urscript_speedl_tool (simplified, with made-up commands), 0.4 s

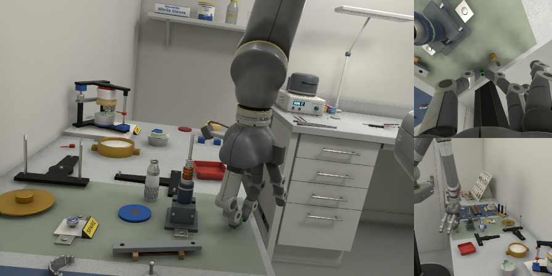R 103 290 571, 5 100 6, 62 -8 78, 8, tips 0 -18 176, 30 106 171, 0 14 178, -30 106 171. Camera 1181, 4 26 96, 99 -13 0

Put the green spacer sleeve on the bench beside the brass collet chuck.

speedl(in_tool([0.000, 0.000, 0.012, 0.00, 0.00, 0.00]), a=5)
rq_move(255)
set_thumb([0.000, 0.000, 0.000])
set_index([0.000, 0.000, 0.000])
set_middle([0.000, 0.000, 0.000])
set_ring([0.000, 0.000, 0.000])
